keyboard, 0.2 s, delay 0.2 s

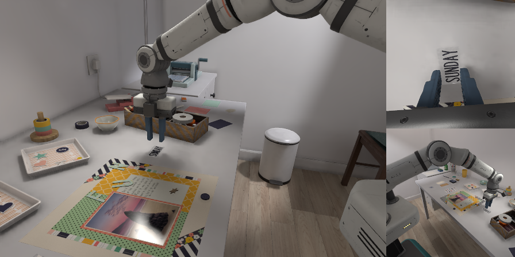R -96 317 670, 1 100 0, 97 -1 -24, 26. Camera 1106, 2 39 92, 100 -4 0

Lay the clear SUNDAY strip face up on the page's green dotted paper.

> d1 f15 s2 x12
